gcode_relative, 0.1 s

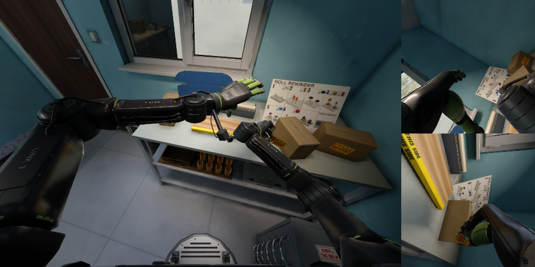R 542 -335 150, -12 -76 -65, 94 -29 16, 0, tips 15 37 125, 24 49 125, 6 50 126, -10 41 61, -21 40 55. L 528 -164 355, 59 -50 -64, -13 72 -68, 96, tips 15 23 117, 21 -117 118, 4 -117 119, -13 -118 115, -28 -115 95. Base. Head 0 46. Camera 105 -1 632, 70 0 -72, 0 -100 0

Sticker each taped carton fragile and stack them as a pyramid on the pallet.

T1 G91 G1 X4.9 Y-4.1 Z-16.7 A-3.5 B2.3 C-0.1 S0.0
